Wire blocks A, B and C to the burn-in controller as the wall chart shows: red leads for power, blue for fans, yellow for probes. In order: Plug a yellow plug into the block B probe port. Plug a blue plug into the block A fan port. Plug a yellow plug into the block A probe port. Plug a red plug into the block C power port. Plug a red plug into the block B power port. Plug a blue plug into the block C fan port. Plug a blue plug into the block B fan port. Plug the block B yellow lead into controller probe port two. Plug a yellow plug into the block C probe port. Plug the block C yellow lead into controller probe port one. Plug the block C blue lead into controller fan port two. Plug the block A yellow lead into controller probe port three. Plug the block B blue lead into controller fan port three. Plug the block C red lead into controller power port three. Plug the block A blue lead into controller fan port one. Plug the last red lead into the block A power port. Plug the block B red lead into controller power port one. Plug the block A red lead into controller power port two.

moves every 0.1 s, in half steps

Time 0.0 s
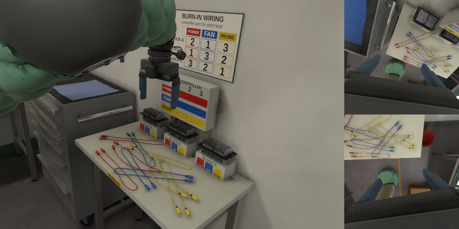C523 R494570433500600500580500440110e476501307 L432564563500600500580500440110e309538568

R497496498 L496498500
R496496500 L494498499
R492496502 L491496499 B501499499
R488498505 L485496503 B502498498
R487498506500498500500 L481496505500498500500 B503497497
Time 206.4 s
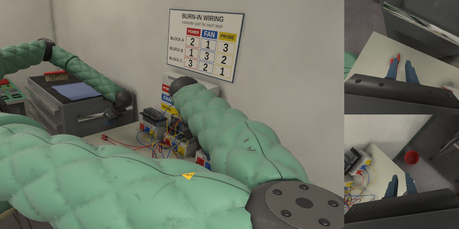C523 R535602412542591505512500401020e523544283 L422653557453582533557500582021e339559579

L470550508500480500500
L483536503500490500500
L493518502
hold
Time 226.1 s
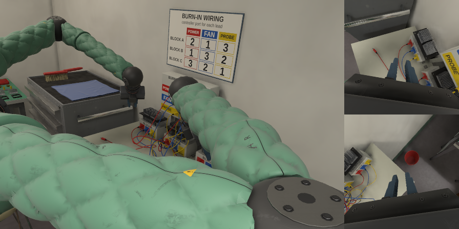C523 R535602412542591505513500401020e523542283 L457617542489582556598499521020e360531572

L418564515500448503500
L421564515501450501500e485542513
L421566515500450500500
L421568515500450500500
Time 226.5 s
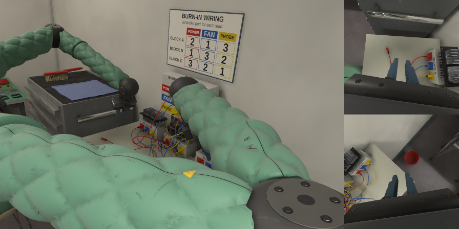C523 R535602412542591505512500401020e523543283 L440632545468582548583500556020e354540575

L425570514500450500500
L428574514500452500500
L431576514500454500500
L439578514500460500500e480552506
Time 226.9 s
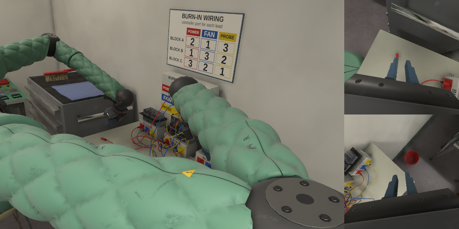C523 R535602412542591505512500401020e523543283 L425648548454582534559500581020e346552578

L455570509500470500500e492542503
L470556505500480500500
L484536502500490500500
L494518500
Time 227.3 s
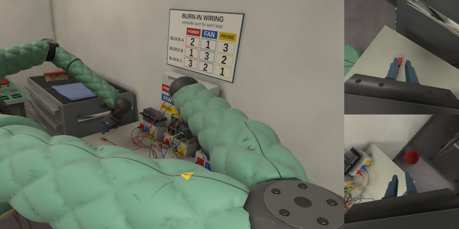C523 R535602412542591505512500401020e523543283 L420659549449582528548500588020e343559579

L497508500
L497500500
hold
L497498500
hold
L497500500
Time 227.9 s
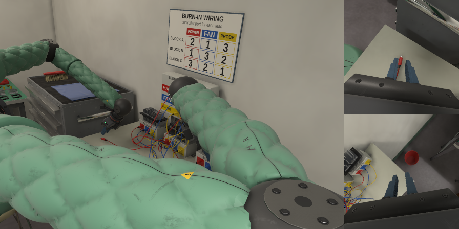C523 R535602412542591505512500401020e523543283 L420660549450582528548500588020e343559579

L494512503
L489528506499502499500
L489536506
L490534504
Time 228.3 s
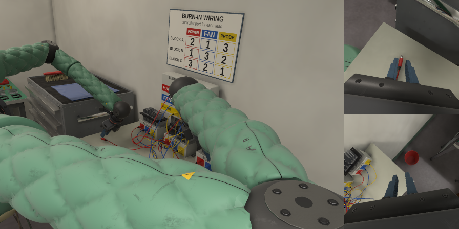C523 R535602412542591505512500401020e523543283 L419665550450582528549500587020e342562579

L493528502
L496518499
L497508500
L497502500
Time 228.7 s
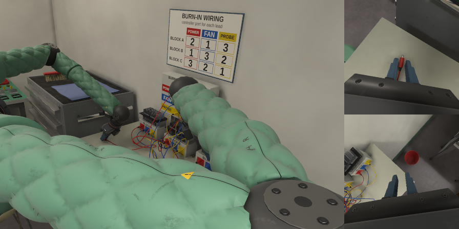C523 R535602412542591505512500401020e523543283 L418670550450582528549500587020e343565579

hold
L497498500499500499480
hold
hold
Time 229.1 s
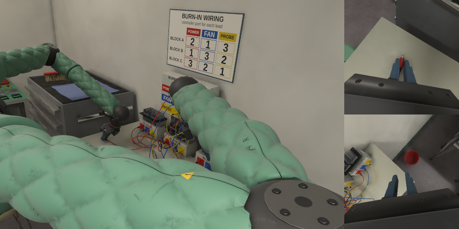C523 R535602412542591505512500401020e523543283 L418670550451583527549500587011e342565579

hold
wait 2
L499474499500502500500
L503448497500504500500e507474498
L517422488501514499500e517456497
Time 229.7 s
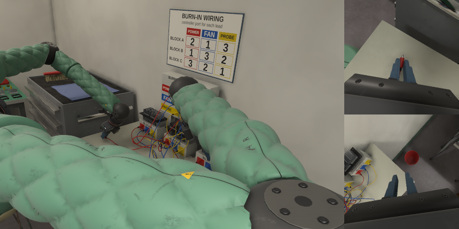C523 R535602412542591505512500401020e523543283 L419665550451583528550500587011e342562579

L531410480500524500500
L542406471500530500500
L548410468500534500500
L555412467500540500500
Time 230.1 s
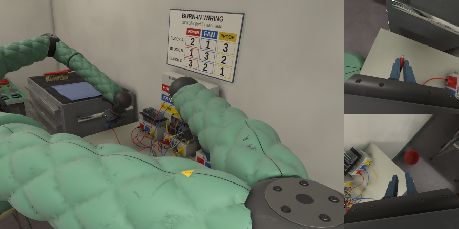C523 R535602412542591505512500401020e523543283 L427646545458583538567500574011e347551578

L557416467500542500500
L559420465500542500500e552448484
L560424464500542500500
L567424462500546500500
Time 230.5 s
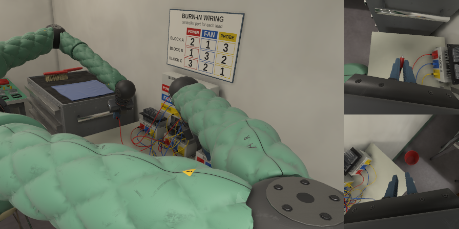C523 R535602412542591505512500401020e523543283 L441629537472583549587500549011e356540575

L569432464500546500500
L569436464500546500500
L573436462500546500500
L574440464500548500500e545462477
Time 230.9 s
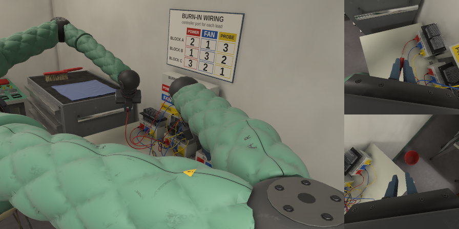C523 R535602412542591505512500401020e523542283 L457615529490582556599501517011e366531570

L577444464500548497500e541468478
L580446463500550497500e538472478
L582450465499550499500
L584456468499548499500
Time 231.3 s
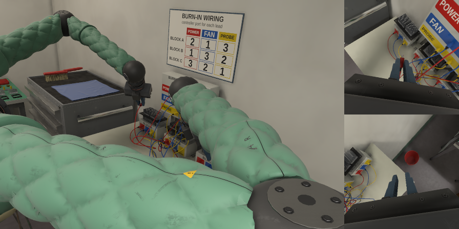C523 R535602412542591505512500401020e523543283 L474604521511583555598500480011e373524566

L586460469500548500500
L590464473500550500500
L594470477500548497500
L600476486500546497500e539506485
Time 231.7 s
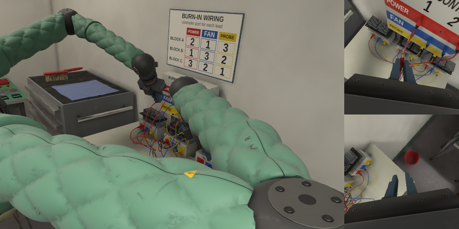C523 R535602412542591505512500401020e523543284 L495597515529583548585501447011e380522562

L599482496499542499500e542512485
L593490510499534499500e539518488
L580498521500524497500
L556502526500514497500
